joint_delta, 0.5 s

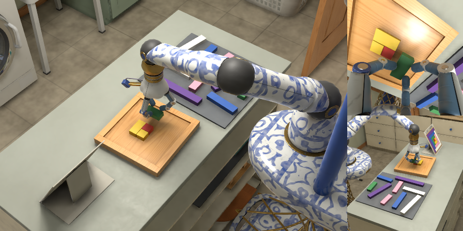R joints -63 54 -62 92 53 67 74, 520 207 77, -1 2 -100, 7 -100 -2, 31, tips 0 -28 134, 18 12 133, -18 12 133. Torso joints 532. Base. Camera -225 1037 1315, 41 -51 -75, -79 -62 -1

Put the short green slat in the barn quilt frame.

R514519517469511498509485t500504498i498497499m501497499
